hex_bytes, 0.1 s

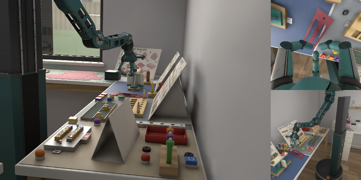R -35 249 1643, 0 100 0, -31 0 -95, 18, tips 0 -18 136, 15 9 136, -15 9 136. Base. Camera 372, 1 20 98, 100 -4 0

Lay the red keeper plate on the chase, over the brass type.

7FE7FE833800800800DFE800800800800800800800800800800800800
